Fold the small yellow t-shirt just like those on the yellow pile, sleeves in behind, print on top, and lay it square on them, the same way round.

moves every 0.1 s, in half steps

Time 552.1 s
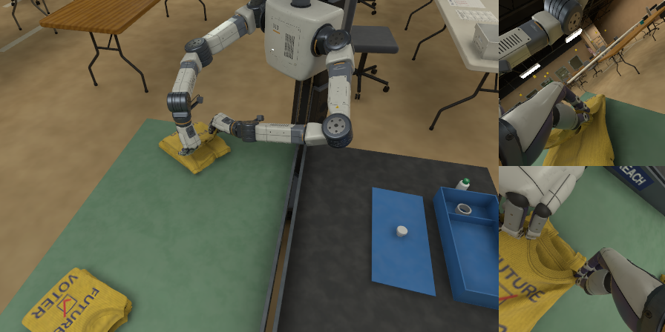C545 R435719489456587521568548445000t515543624i522554627m504541622r487547622l473549610e445658570 L463719521455582536564557448000t515461625i523449626m508448626r488453622l472451609e573676465

R514492488500498504500 L508490496
R512494490500500504500 L508492498
R510494492500500504500 L506494498
R508496492 L506494500
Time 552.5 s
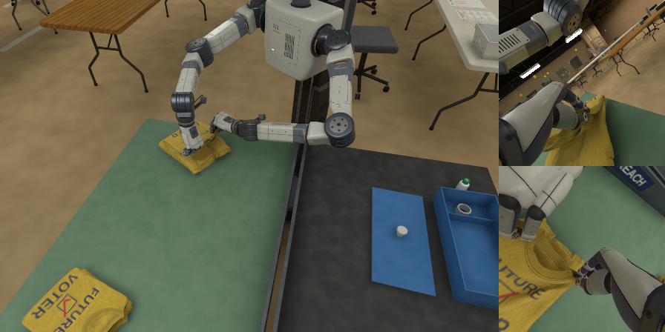C545 R438717487453586520567550445000t515543624i522554627m504541622r487547622l473549610e446657568 L465718521455582536564557448000t515461625i523449626m508448626r488453622l472451609e575674464

R506496494500498502500 L504496498e502492496
R504498496 L502498498e500492496
hold
hold
hold
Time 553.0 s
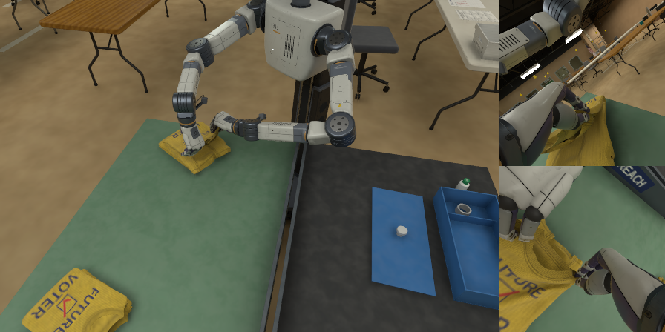C545 R438717486453586520567550446000t515543624i522554627m504541622r487547622l473549610e447657567 L465717521455582536564557448000t515461625i523449626m508448626r488453622l472451609e575673463

R498496502 L500496502
R496490502502502500500 L498490504500500498500
R494486502502502498500 L498486504
R494484502 L496484504498500498500
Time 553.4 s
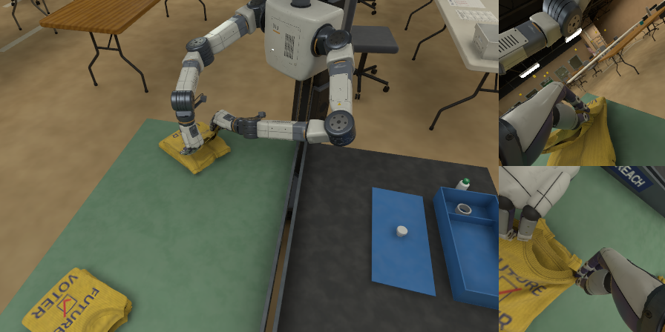C545 R437715486453586521567550445000t515543624i522554627m504541622r487547622l473549610e447656567 L465715521456582536564557448000t515461625i523449626m508448626r488453622l472451609e574671463

R494482506 L494484506498500498500
R492478506502502500500 L492480508496500496500
R490476508502502498500 L492478508
R488474508502502498500 L490472508496500496500
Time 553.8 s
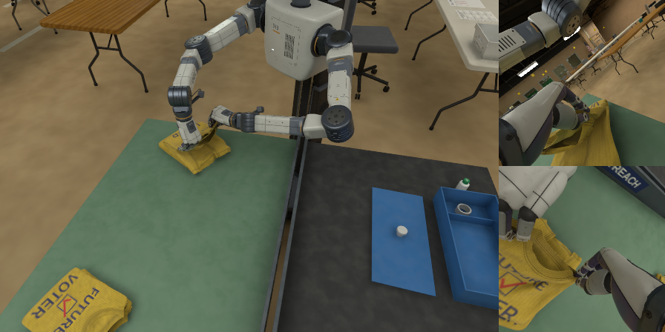C545 R436711488454586522567550445000t515543624i522554627m504541622r487547622l473549610e446654568 L463711523458584534565554447000t515461625i523449626m508448626r488453622l472451609e571665461

R484472510502502498500 L488472512496500496500
R482468510504502498500 L484468514496500494500
R478466514 L482466516
R476462518e482474514 L478462518498500496500
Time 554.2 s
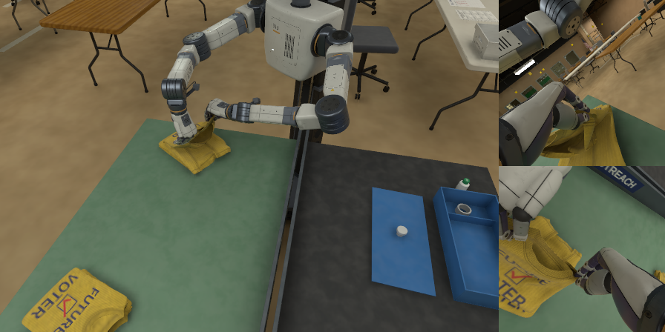C545 R433705490456586524567550446000t515543624i522554627m504541622r487547622l473549610e444651569 L461706525460586532567551446000t515461625i523449626m508448626r488453622l472451609e564654459

R470460522 L472460522
R466460525 L466458527
R462460527 L462458529
R462462529 L460462529
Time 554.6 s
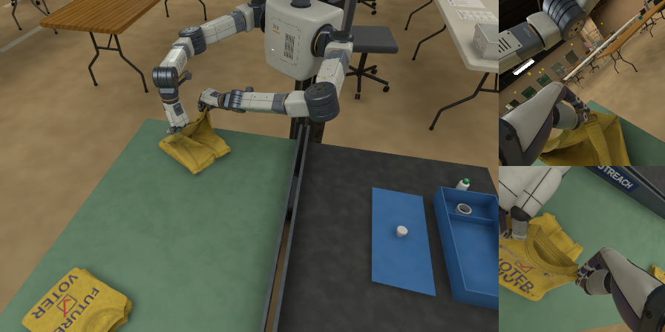C545 R425696495455586524567550446000t515543624i522554627m504541622r487547622l473549610e440646573 L453697531461587532568550446000t515461625i523449626m508448626r488453622l472451609e554643460

R460468531 L458466529
R460472531500500498500 L458470529
R462478529 L460476529498500500500
R462480527 L462480529
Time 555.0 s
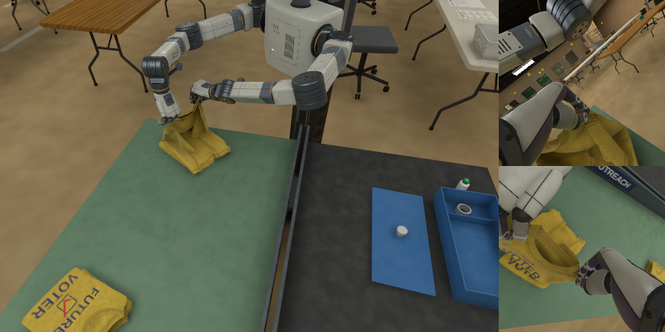C545 R417690501456587524568549446000t515543624i522554627m504541622r487547622l473549610e436644578 L445691537462587531568549445000t515461625i523449626m508448626r488453622l472451609e544636464

R464484527500502498500 L464482529498500498500
R466486525498500498500 L466484525
R470488520498500498500 L470488522
R472490520 L474492520498500498500
